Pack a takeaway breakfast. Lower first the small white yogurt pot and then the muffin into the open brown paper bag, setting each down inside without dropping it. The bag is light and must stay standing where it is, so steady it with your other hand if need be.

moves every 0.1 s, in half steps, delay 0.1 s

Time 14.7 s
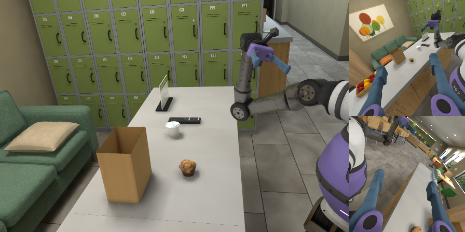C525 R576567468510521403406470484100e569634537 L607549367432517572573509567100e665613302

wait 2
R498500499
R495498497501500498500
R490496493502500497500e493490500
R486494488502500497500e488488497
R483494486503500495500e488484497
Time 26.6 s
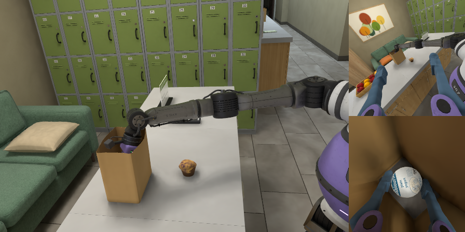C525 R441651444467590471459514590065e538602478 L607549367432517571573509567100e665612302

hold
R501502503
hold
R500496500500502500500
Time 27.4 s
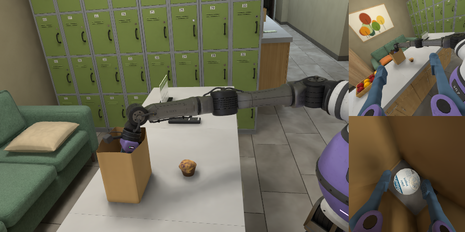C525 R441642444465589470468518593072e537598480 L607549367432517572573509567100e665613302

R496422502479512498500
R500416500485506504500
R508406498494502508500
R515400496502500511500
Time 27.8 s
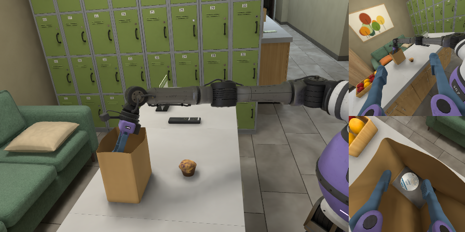C525 R441623444461584463473527592072e538592487 L607549368432517572573509567100e665613302

R511402495505500513500
R505412496504500512500
R502448497503500507500
R499484497
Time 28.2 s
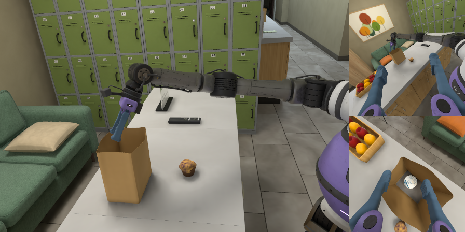C525 R443605443454582466471522593072e538586490 L607549368432517572573509567100e665613302

hold
hold
R506480502
R517458504
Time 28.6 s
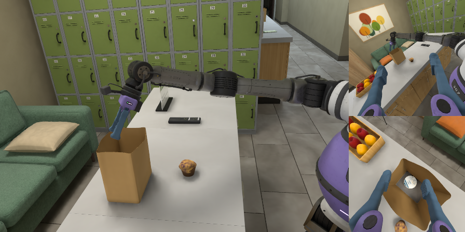C525 R443604443454582466471522593072e539585489 L607549368432517572573509567100e665613302

R544452513503498499500
R573458525506496499520
R590476534505496496500
R601492537506496494500
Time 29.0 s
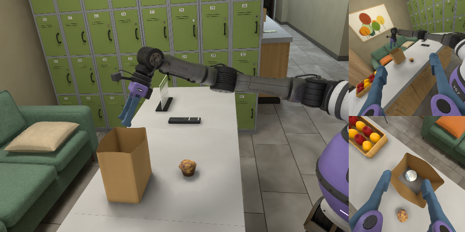C525 R457595448455583468469519593073e541586504 L607549368432517572573509567100e665613302

R605508537506494494500
R605516537506494494500
R602528538506496494500
R597540534506496494500
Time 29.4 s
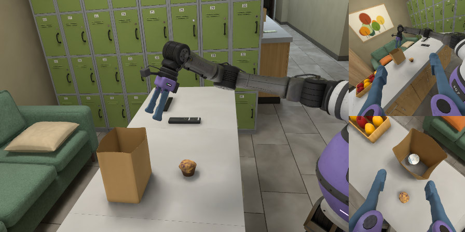C525 R479598456458586471467516593092e549591524 L607549368432517572573509567100e665613302

R590554532507494493500
R580570528509494494500
R566586523508494496500
R553596519506494494500
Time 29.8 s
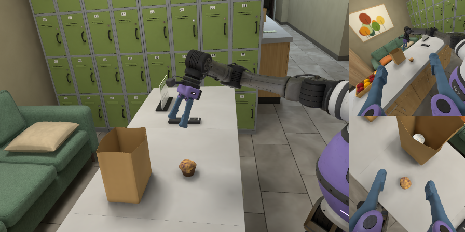C525 R497612462461588474464511592092e559595538 L607549368432517572573509567100e665613302

R537602513506496494500
R523600508506496494500
R513584506
R505562503501498498500
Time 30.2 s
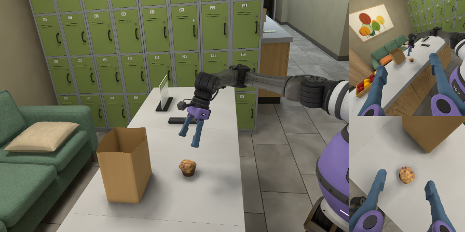C525 R503633464464590476461509592092e564597544 L607549367432517572573509567100e665612302

R503532499
hold
R500500500
hold
R499504502
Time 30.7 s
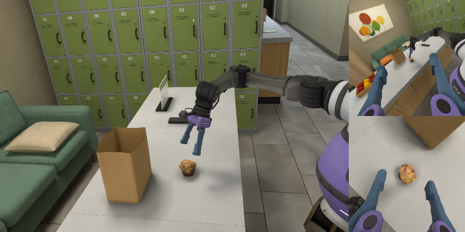C525 R503638464465591476461509592092e565598545 L607549368432517572573509567100e665612302

R496524499
R491548496
R487568494
R485574490
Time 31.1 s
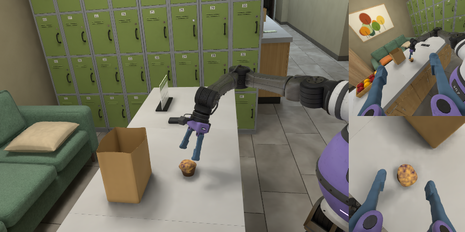C525 R501647464465591476461509592092e564599544 L607549367432517571573509567100e665612302

R488560489
R492542494
R497520498
R498506499
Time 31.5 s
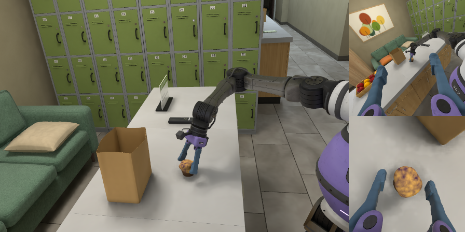C525 R499657462465591476461509592092e562600542 L607549368432517571573509567100e665612302

hold
R500500500500500500486
hold
hold
hold
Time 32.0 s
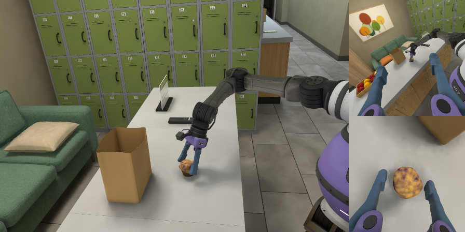C525 R499657462465590476461509592078e562600542 L607549368432517572573509567100e665612302

R500500500500500500479
hold
hold
hold
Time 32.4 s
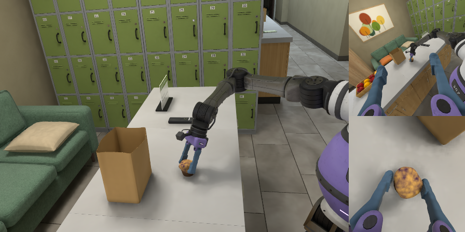C525 R499657462465590476461509592062e562600542 L607549368432517572573509567100e665613302

hold
hold
hold
R500474500500500500497
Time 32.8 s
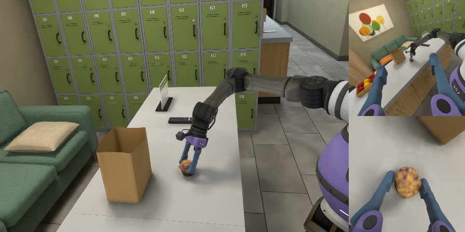C525 R499657462465590476461509592058e562600542 L607549368432517572573509567100e665612302

R500446500500500500496
R498420499502500501509
R497408498501500503500
R491402496498502503500
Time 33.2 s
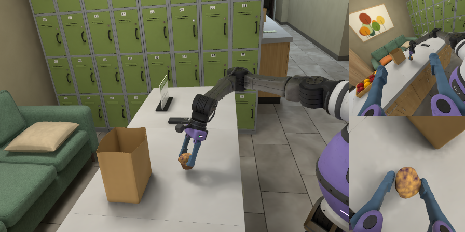C525 R499644462464590477461508592056e562599542 L607549368432517572573509567100e665612302

R483400496498502503500e487484487 Le500498500
R476404493499502504500
R468410490498500506500
R478446493
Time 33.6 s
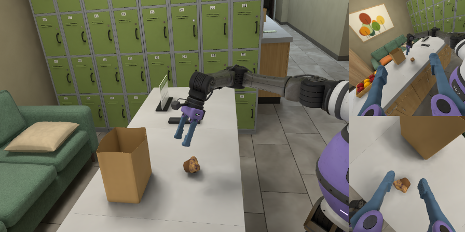C525 R495622461461589476462508592057e558596537 L607549368432517572573509567100e665612302

R492482497
hold
R500500500
hold
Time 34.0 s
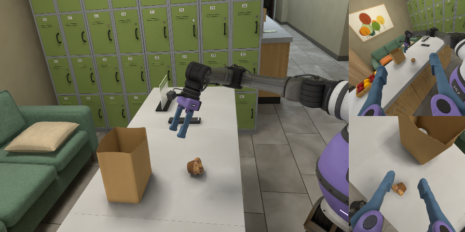C525 R493617460460588475461508592057e557596536 L607549368432517572573509567100e665612302

hold
hold
R508510498508490503504
R517518497514482507508
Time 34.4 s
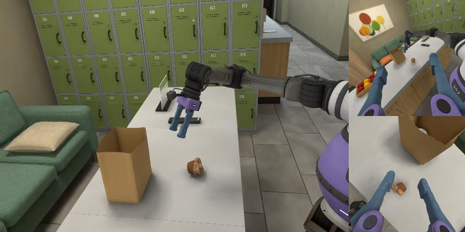C525 R493618460460588475460507591057e557596536 L607549367432517572573509567100e665612302

R518518498519478511500
R513514499521474512510
R510512500522472510500
R510510500522474510504
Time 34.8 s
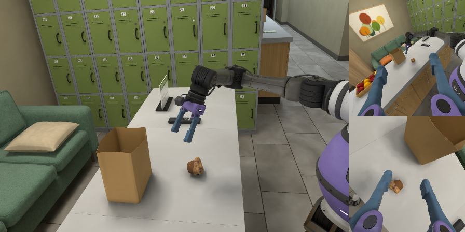C525 R496621460457588481444490582069e557596537 L607549367432517572573509567100e665612302

R511510498523474508500
R511510498523474508504
R510512500523474508500
R510512500523474508504
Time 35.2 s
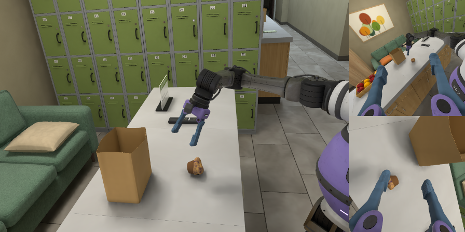C525 R499624459454588488430473567077e557596536 L607549367432517572573509567100e665612302

R510510500524474507500
R510510500524474507504
R508510498524474507500
R510510500525474505504
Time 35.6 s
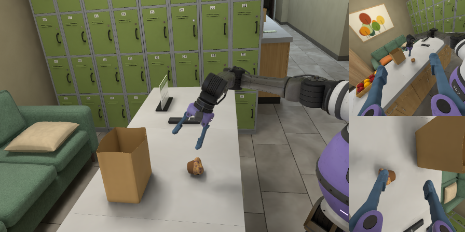C525 R501626459451587494421458545085e556597535 L607549367432517572573509567100e665612302

R511512498525474505500
R511512498525474505500
R510510500525474505500
R510510500525474505500
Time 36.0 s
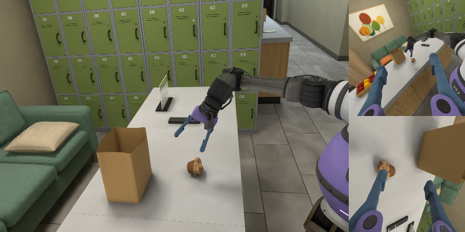C525 R503628459448585501417448519089e555597534 L607549367432517572573509567100e665612302

R510510500527476503500
R510510500525476502500
R508510498526474501500
R510510500528476502500
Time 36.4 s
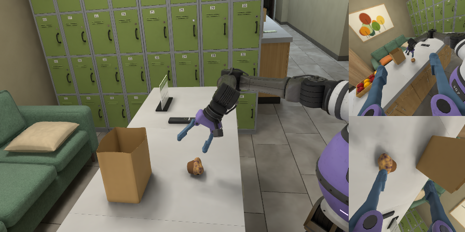C525 R505631459445583507417445492089e553597532 L607549367432517572573509567100e665612302

R511510498528476502500
R511510498526476501500
R510510500526476501500e492496490
R510510500529476500500e491496489
